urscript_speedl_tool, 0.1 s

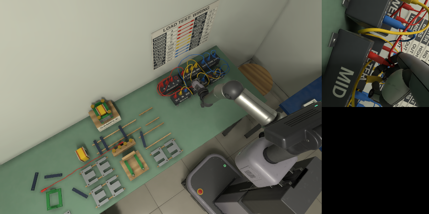R 256 1265 736, 34 46 82, -88 -15 45, 0, tips 7 30 89, 16 45 91, 6 38 53, -8 36 47. Base. Camera 1329, 1 92 40, 100 -1 0

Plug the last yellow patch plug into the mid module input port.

speedl(in_tool([0.011, -0.005, 0.019, -0.08, 0.00, 0.20]), a=5)
rq_move(255)
set_thumb([0.000, 0.000, 0.000])
set_index([0.000, 0.000, 0.000])
set_middle([0.000, 0.000, 0.000])
set_ring([0.000, 0.000, 0.000])
set_base([0.000, 0.000, 0.00])
